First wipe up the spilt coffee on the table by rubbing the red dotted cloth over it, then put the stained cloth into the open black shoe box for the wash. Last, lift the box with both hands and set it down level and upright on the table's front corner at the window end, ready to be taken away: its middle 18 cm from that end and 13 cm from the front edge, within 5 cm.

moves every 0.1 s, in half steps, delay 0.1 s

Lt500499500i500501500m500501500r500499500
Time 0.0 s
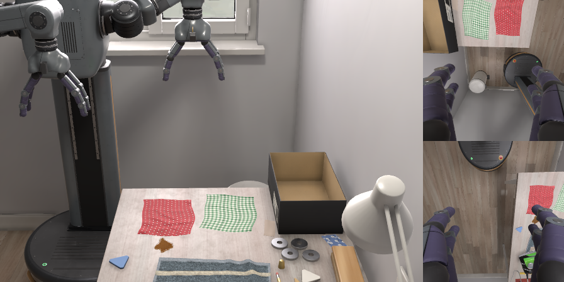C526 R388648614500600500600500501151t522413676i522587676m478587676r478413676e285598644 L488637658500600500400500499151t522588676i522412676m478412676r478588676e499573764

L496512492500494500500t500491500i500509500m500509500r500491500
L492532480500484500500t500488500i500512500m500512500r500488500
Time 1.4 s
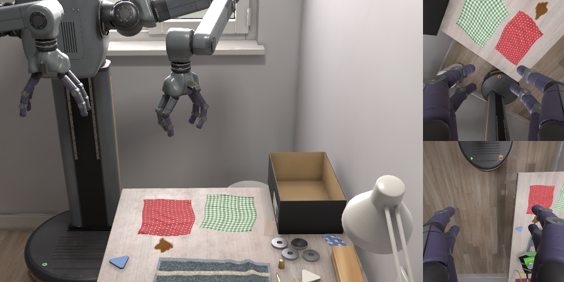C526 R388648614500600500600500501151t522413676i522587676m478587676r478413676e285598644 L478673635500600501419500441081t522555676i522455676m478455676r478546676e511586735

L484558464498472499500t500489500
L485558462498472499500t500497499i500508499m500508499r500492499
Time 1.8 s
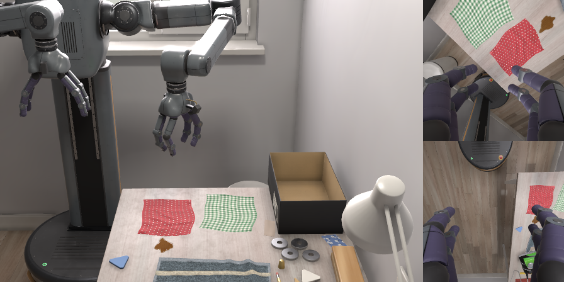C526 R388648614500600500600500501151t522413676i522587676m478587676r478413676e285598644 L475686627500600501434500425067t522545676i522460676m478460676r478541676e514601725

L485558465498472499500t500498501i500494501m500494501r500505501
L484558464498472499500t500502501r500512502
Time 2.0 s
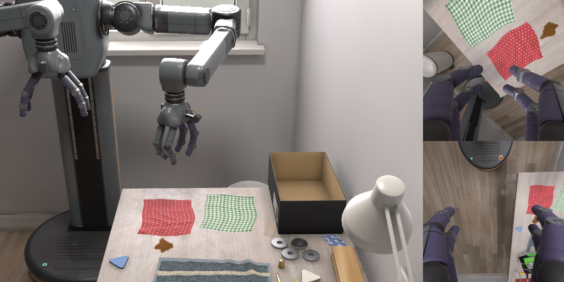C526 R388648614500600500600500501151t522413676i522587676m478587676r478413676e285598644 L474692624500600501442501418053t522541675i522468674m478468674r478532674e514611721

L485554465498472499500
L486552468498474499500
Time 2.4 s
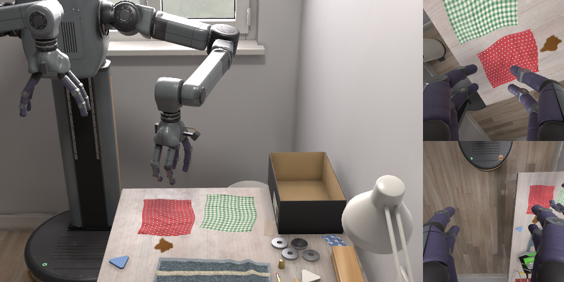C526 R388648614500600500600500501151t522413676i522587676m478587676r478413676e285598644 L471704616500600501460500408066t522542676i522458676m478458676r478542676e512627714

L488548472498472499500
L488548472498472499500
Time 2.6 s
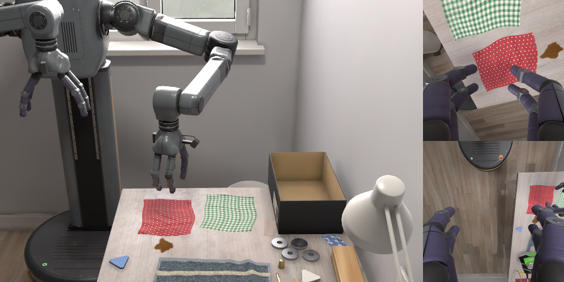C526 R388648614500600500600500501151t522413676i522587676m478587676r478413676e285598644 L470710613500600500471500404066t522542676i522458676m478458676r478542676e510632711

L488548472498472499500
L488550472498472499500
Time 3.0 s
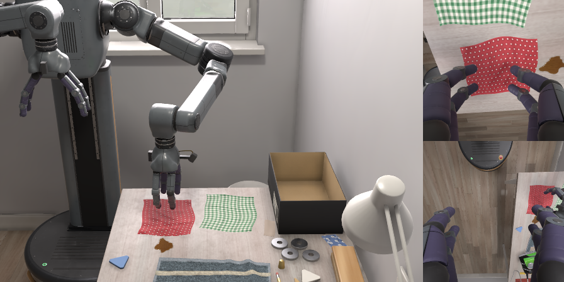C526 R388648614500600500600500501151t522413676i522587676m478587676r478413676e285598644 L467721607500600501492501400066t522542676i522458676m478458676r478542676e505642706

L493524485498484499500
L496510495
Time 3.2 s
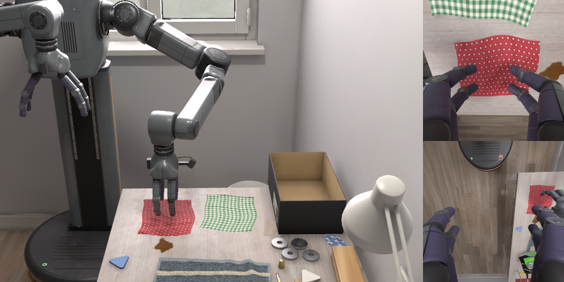C526 R388648614500600500600500501151t522413676i522587676m478587676r478413676e285598644 L466724605500600501500501400066t522542676i522458676m478458676r478542676e503645703

L500502500
hold
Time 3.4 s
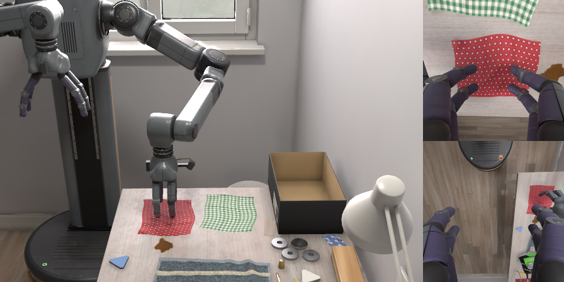C526 R388648614500600500600500501151t522413676i522587676m478587676r478413676e285598644 L466725604500600500501500400066t522542676i522458676m478458676r478542676e502646703

hold
L501502498
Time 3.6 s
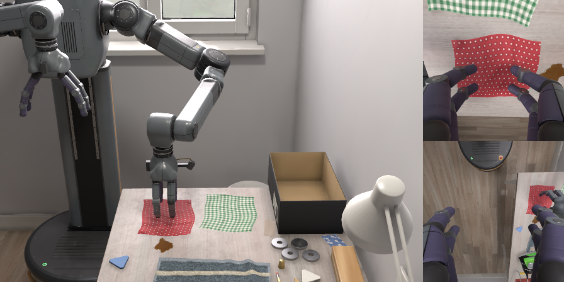C526 R388648614500600500600500501151t522413676i522587676m478587676r478413676e285598644 L466725604500600500501500400066t522542676i522458676m478458676r478542676e502646703

L502506497
L504508498
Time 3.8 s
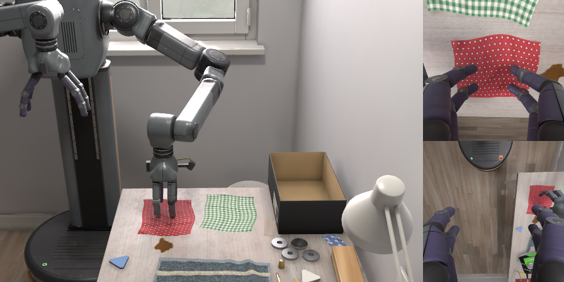C526 R388648614500600500600500501151t522413676i522587676m478587676r478413676e285598644 L466726604500600500501500400066t522542676i522458676m478458676r478542676e502646703

L504508498
L502510497
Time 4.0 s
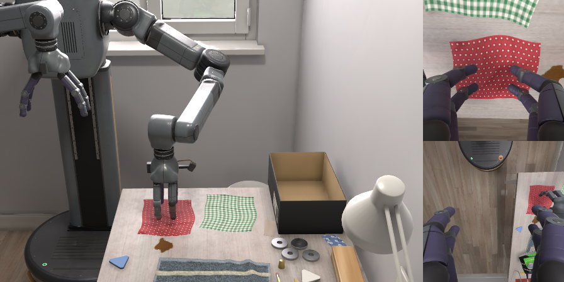C526 R388648614500600500600500501151t522413676i522587676m478587676r478413676e285598644 L467726604500600500501500400066t522542676i522458676m478458676r478542676e502646703

L503510495
L505510496
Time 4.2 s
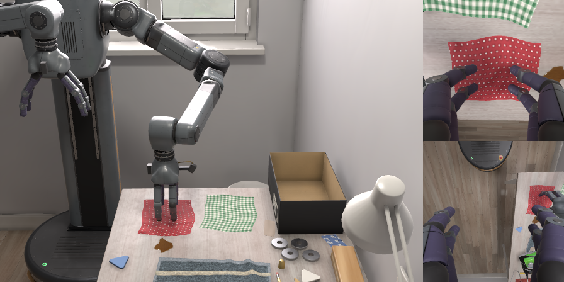C526 R388648614500600500600500501151t522413676i522587676m478587676r478413676e285598644 L467728603500600500501500400066t522542676i522458676m478458676r478542676e502647702

L504510498
L500510500
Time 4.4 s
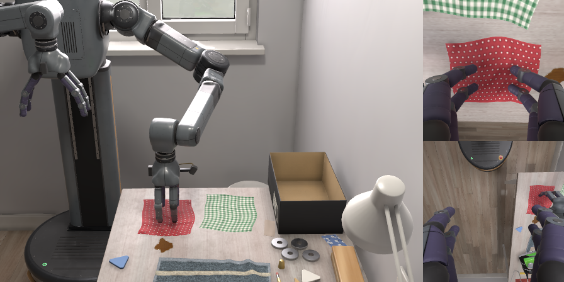C526 R388648614500600500600500501151t522413676i522587676m478587676r478413676e285598644 L468729603500600500501500400066t522542676i522458676m478458676r478542676e501647702

L500510500
L500510500
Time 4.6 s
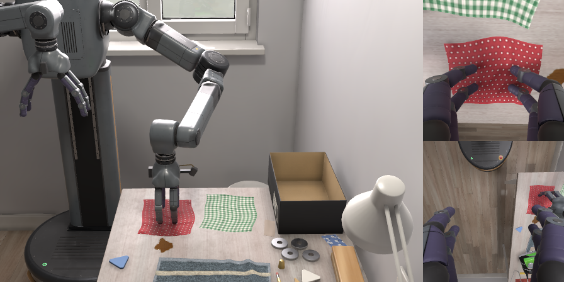C526 R388648614500600500600500501151t522413676i522587676m478587676r478413676e285598644 L468730603500600500501500400066t522542676i522458676m478458676r478542676e501648702

L500510500
L500500500
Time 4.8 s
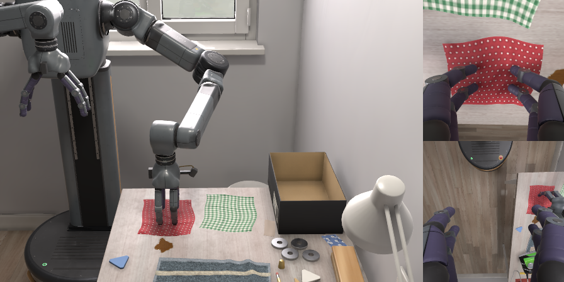C526 R388648614500600500600500501151t522413676i522587676m478587676r478413676e285598644 L468730603500600500501500400066t522542676i522457676m478457676r478542676e501648702

hold
hold
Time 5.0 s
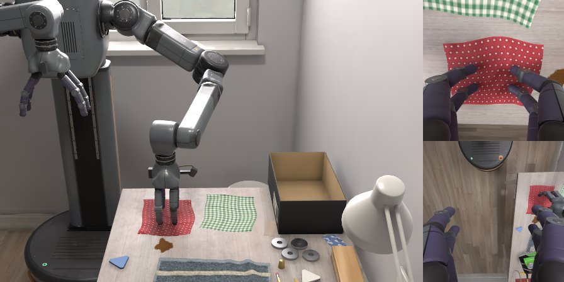C526 R388648614500600500600500501151t522413676i522587676m478587676r478413676e285598644 L468730603500600500501500400066t522542676i522457676m478457676r478542676e501648702

hold
hold
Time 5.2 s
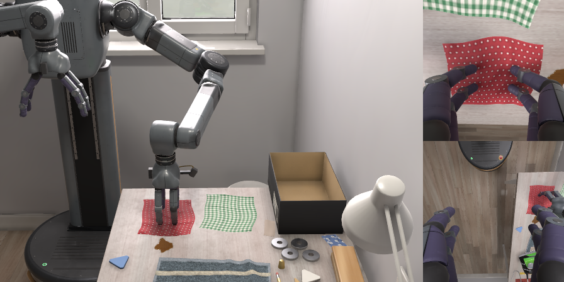C526 R388648614500600500600500501151t522413676i522587676m478587676r478413676e285598644 L468730603500600500501500400066t522542676i522457676m478457676r478542676e501648702

hold
Lm500501500
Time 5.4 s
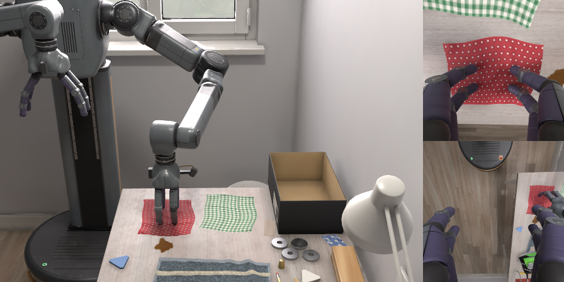C526 R388648614500600500600500501151t522413676i522587676m478587676r478413676e285598644 L468730603500600500501500400066t522542676i522457676m478457676r478542676e501648702

L500502500
L500504500
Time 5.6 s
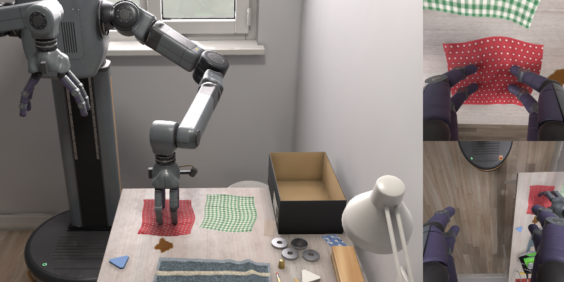C526 R388648614500600500600500501151t522413676i522587676m478587676r478413676e285598644 L468730603500600500501500400066t522542676i522457676m478457676r478542676e501648702

L500506500
Lt500495500i500505500m500505500r500495500
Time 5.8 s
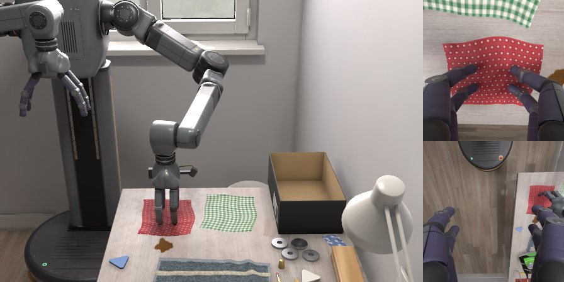C526 R388648614500600500600500501151t522413676i522587676m478587676r478413676e285598644 L468730603500600500501500400066t522542676i522457676m478457676r478542676e501648702

L500506497
L499508494t500495500i500505500m500505500
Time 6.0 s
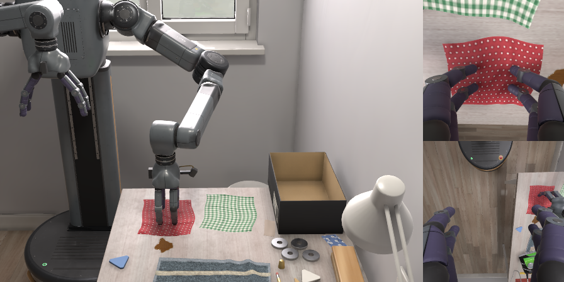C526 R388648614500600500600500501151t522413676i522587676m478587676r478413676e285598644 L468730603500600500501500400063t522540676i522459676m478459676r478541676e501648702

L500508493t500495500i500505500m500505500r500495500
L500506493t500495500i500505500m500505500r500495500
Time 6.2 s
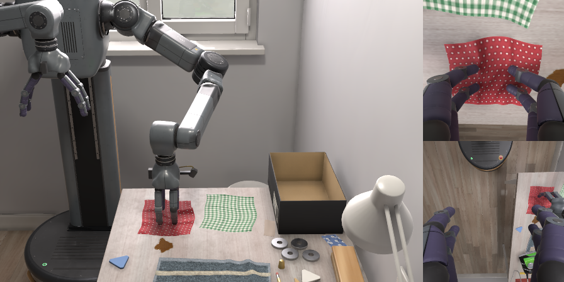C526 R388648614500600500600500501151t522413676i522587676m478587676r478413676e285598644 L468730602500600500501500400057t522537676i522461676m478461676r478538676e500648701

L500508493t500495500i500505500m500505500
L500508493t500495500i500505500m500505500r500496500
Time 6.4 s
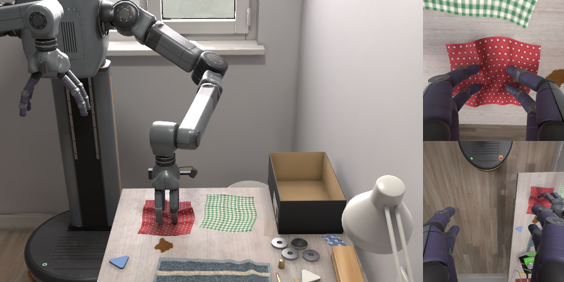C526 R388648614500600500600500501151t522413676i522587676m478587676r478413676e285598644 L468731601500600500501500400051t522534676i522464676m478463676r478535676e500649701

L499508492t500495500i500505500m500505500r500496500
L500508490t500495500i500505500m500505500r500496500
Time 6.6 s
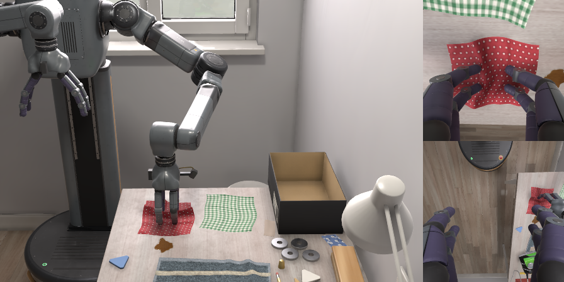C526 R388648614500600500600500501151t522413676i522587676m478587676r478413676e285598644 L468731600500600500501500400047t522531676i522466676m478465676r478533675e500649700

L500508490t500495500i500505500m500505500r500496500
L500508490t500495500i500505500r500496501
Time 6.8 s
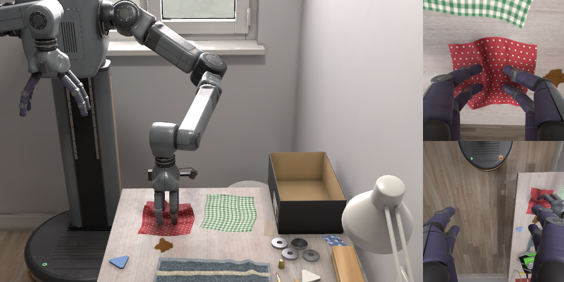C526 R388648614500600500600500501151t522413676i522587676m478587676r478413676e285598644 L468731599500600500501500400041t522528676i522468676m478467676r478530675e499649699

L498508489t500495500i500505500m500504500r500497501
L499508487t500495500i500505500m500504500r500497500
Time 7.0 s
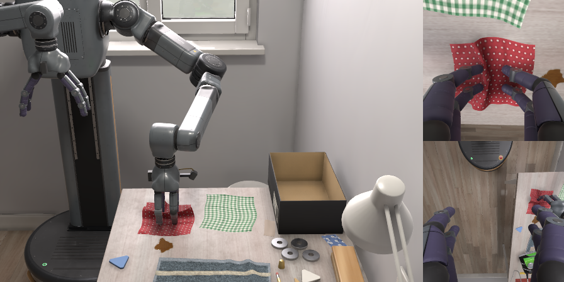C526 R388648614500600500600500501151t522413676i522587676m478587676r478413676e285598644 L468731598500600501501501400035t522524676i522471676m478469676r478527675e499650699

L499508487t500496500i500504500m500504500r500496500
L500508483t500496500i500504500m500504500
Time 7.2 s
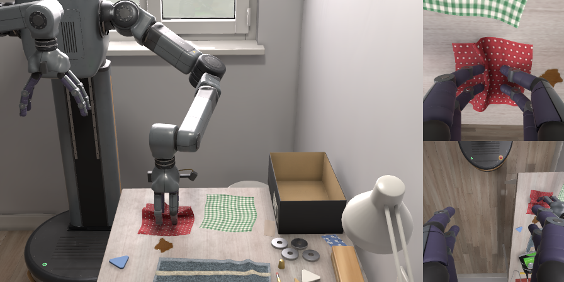C526 R388648614500600500600500501151t522413676i522587676m478587676r478413676e285598644 L468731597500600500501500400029t522521676i522473675m478471675r478525675e498650698

L497508466t500496501i500504501m500504501r500497501
L493510448t500496501i500504501r500497501
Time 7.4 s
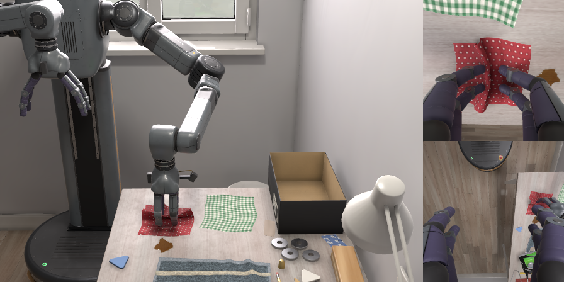C526 R388648614500600500600500501151t522413676i522587676m478587676r478413676e285598644 L468731595500600501501501400024t522518675i522475675m478473675r478522675e497651696

L489510436t500496501i500504501m500504501r500497501
L489510429t500495500i500505500m500505500r500496500
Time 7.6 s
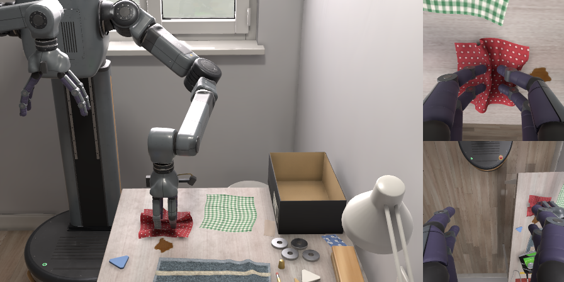C526 R388648614500600500600500501151t522413676i522587676m478587676r478413676e285598644 L467731589500600501501501400018t522515676i522478676m478475676r478520675e494652692

L489508426t500495500i500505500m500505500r500496500
L489508426t500495500i500505500m500505500r500496500
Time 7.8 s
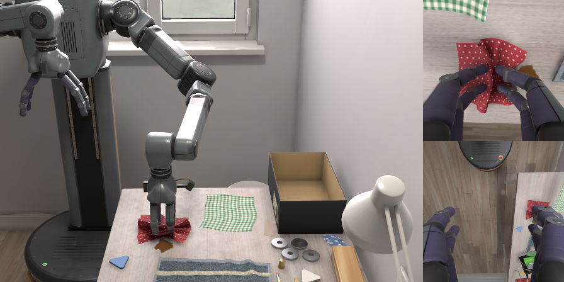C526 R388648614500600500600500501151t522413676i522587676m478587676r478413676e285598644 L466731581500600501501501400012t522511676i522480676m478478676r478517675e489653685

L488508430t500496500i500505500m500504500r500497500
L491508437t500496500i500504500m500504500r500497500
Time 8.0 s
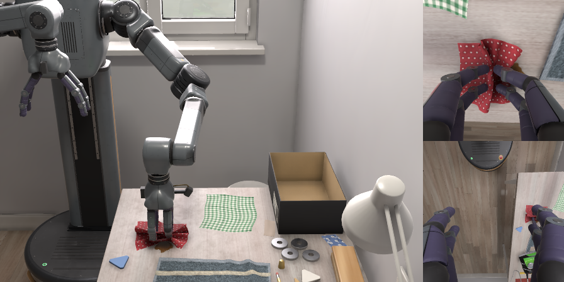C526 R388648614500600500600500501151t522413676i522587676m478587676r478413676e285598644 L465731573500600501501501400006t522508675i522483676m478480676r478514675e484653678

L498508440t500496500i500505500m500504500r500497500
L507508441t500496500i500501500m500504500r500497501
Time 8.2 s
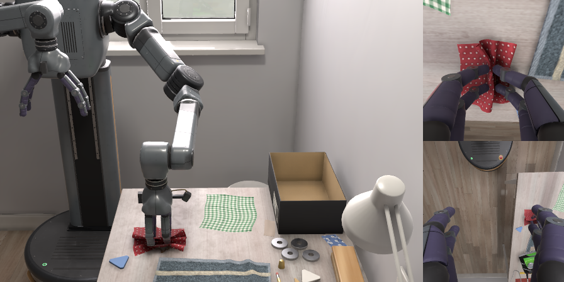C526 R388648614500600500600500501151t522413676i522587676m478587676r478413676e285598644 L464731567500600501501501400004t522506676i522483676m478482676r478513675e478652672

L516508453t500496500m500504500r500497501
L524508470m500504500r500496501
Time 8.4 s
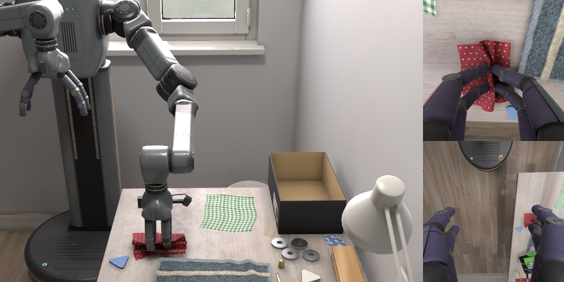C526 R388648614500600500600500501151t522413676i522587676m478587676r478413676e285598644 L465731561500600501501501400003t522504676i522483676m478485676r478511676e473650666

L528510495i500501500m500504500r500496500
L529510521i500501500m500504500r500496500
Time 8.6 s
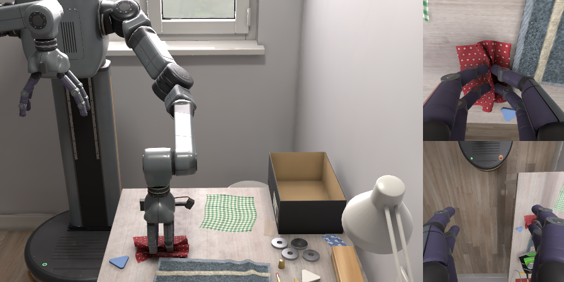C526 R387648614500600500600500501151t522413676i522587676m478587676r478413676e285598644 L467731559500600501501501400002t522503676i522482676m478487676r478508676e470648663

L526510543m500504500r500496500
L516510558m500504500r500495500
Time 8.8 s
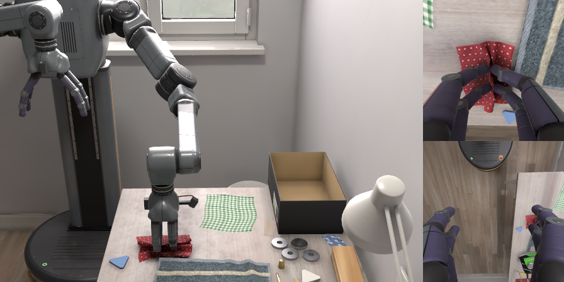C526 R387648614500600500600500501151t522413676i522587676m478587676r478413676e285598644 L470731561500600500501500400001t522503676i522483676m478488676r478507676e473648665

L504510564m500505500r500499500
L492512563m500506500
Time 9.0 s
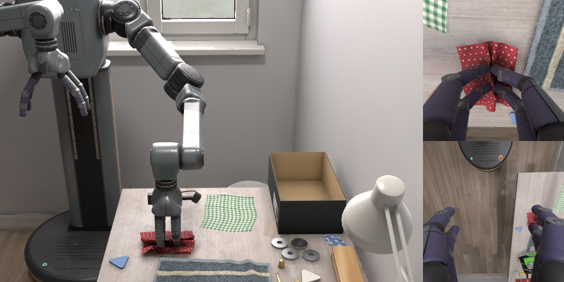C526 R388648614500600500600500501151t522413676i522587676m478587676r478413676e285598644 L471730567500600499501499400001t522502676i522483676m478489676r478508677e479650671

L481512551r500499499
L474512533m500506499r500498499
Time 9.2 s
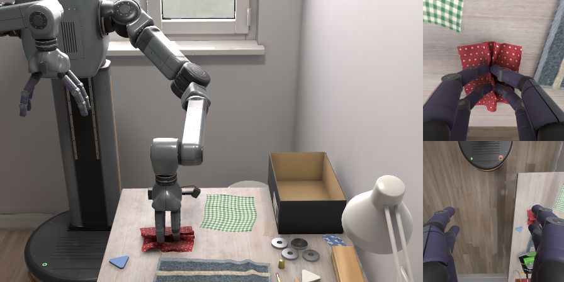C526 R388648614500600500600500501151t522413676i522587676m478587676r478413676e285598644 L470730573500600499501499400001t522502676i522483676m478491677r478510677e484651677

L473512508i500501500m500503499r500496499
L472512485t500492496i500513495m500513493r500484493
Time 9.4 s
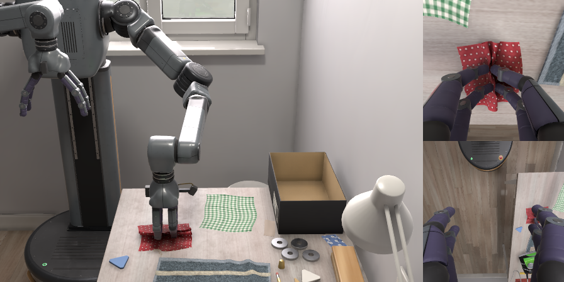C526 R388648614500600500600500501151t522413676i522587676m478587676r478413676e285598644 L468730576500600499502499400001t522502676i522482676m478492677r478511677e486652680

L475512460t500484491i500524489m500524487r500474487
L483510444t500480488i500531485m500532482r500468482
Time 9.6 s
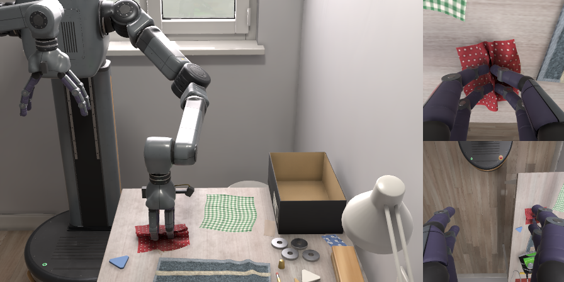C526 R388648614500600500600500501151t522413676i522587676m478587676r478413676e285598644 L465730573500600500501500400000t522502676i522483676m478491676r478509676e484652678

L496510436i500530485
L508510440
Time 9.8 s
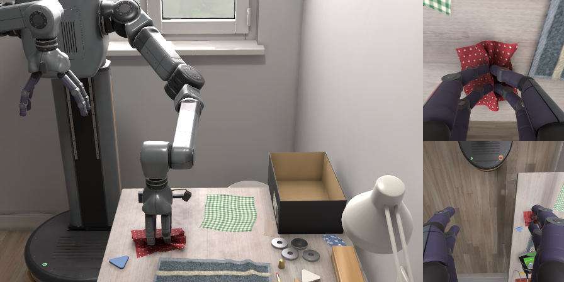C526 R388648614500600500600500501151t522413676i522587676m478587676r478413676e285598644 L464731567500600500501500400000t522501675i522483676m478491676r478509676e479651673

L518510454
L522508476
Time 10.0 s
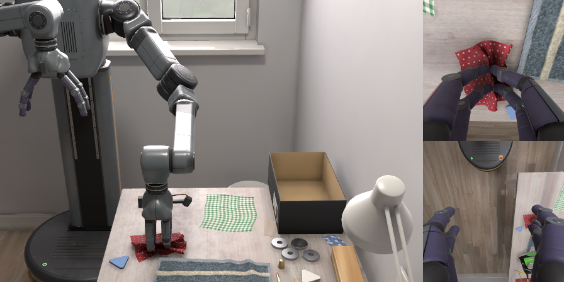C526 R387648614500600500600500501151t522413676i522587676m478587676r478413676e285598644 L465731561499600501501501400000t522501675i522483676m478491676r478509676e474649666

L520508517
L517510552
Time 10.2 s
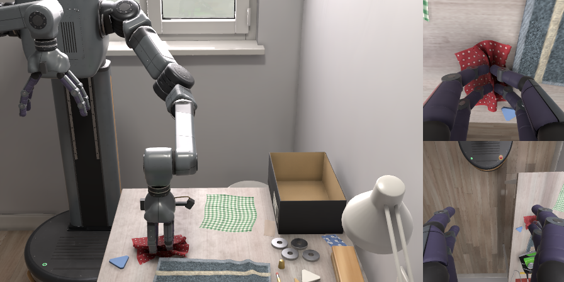C526 R387648614500600500600500501151t522413676i522587676m478587676r478413676e285598644 L467730559499600500501500400000t522501675i522483676m478492676r478509676e471647663

L513510575
L506510585
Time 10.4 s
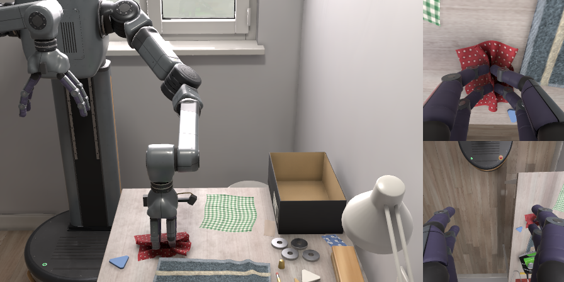C526 R388648614500600500600500501151t522413676i522587676m478587676r478413676e285599644 L468730565500600499501499400000t522501675i522483676m478492676r478509676e477649669

L501510592
L499510595
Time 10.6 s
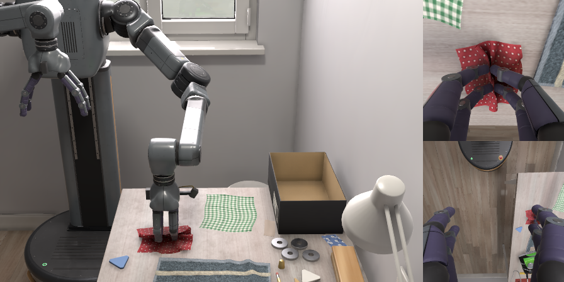C526 R388648614500600500600500501151t522413676i522587676m478587676r478413676e285598644 L469730575500600499501499400000t522501675i522483676m478492676r478509676e484651677

L499512595
L500512590
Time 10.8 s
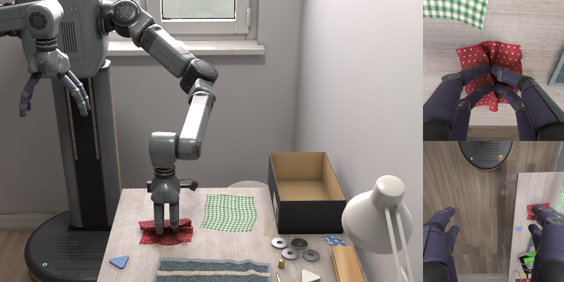C526 R388648614500600500600500501151t522413676i522587676m478587676r478413676e285599644 L469730584501600498501498400000t522501675i522483676m478492676r478509676e491651686

L500512576
L500512556
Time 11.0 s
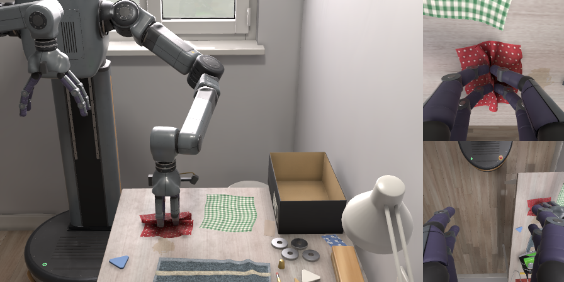C526 R388648614500600500600500501151t522413676i522587676m478587676r478413676e285599644 L469730595500600498501498400000t522501675i522483676m478492676r478509676e498648696

L500512532
hold
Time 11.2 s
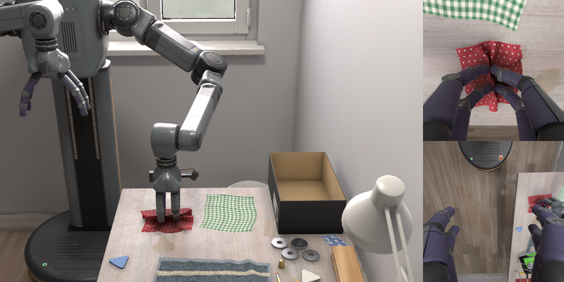C526 R388648614500600500600500501151t522413676i522587676m478587676r478413676e285599644 L469730598500600499501499400000t522501675i522483676m478492676r478509676e499647698

hold
hold
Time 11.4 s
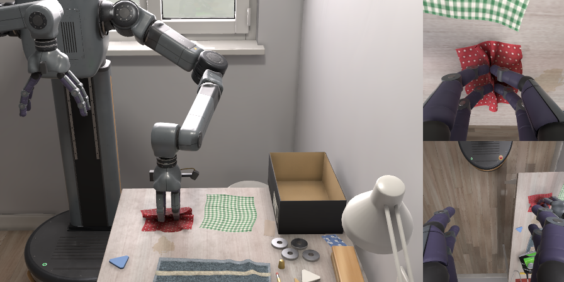C526 R388648614500600500600500501151t522413676i522587676m478587676r478413676e285599644 L469730598500600499501499400000t522501675i522483676m478492676r478509676e500647699

L499486504
L499458504
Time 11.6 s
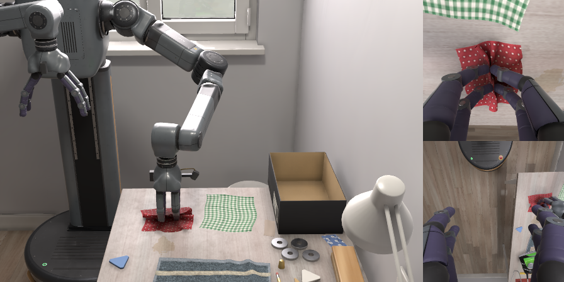C526 R388648614500600500600500501151t522413676i522587676m478587676r478413676e285598644 L469730598500600500501500400000t522501675i522483676m478492676r478509676e500647699

L500428500
L502416501
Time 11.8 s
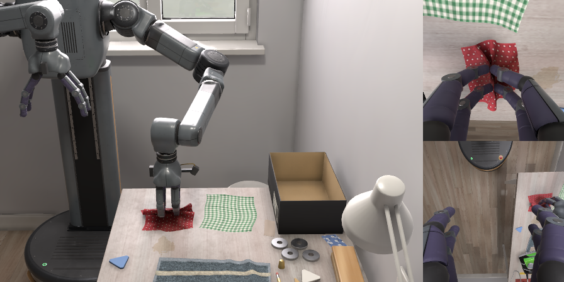C526 R388648614500600500600500501151t522413676i522587676m478587676r478413676e285599644 L469725599500600500501500400000t522501675i522483676m478492676r478509676e501646699

L509414504
L524418505
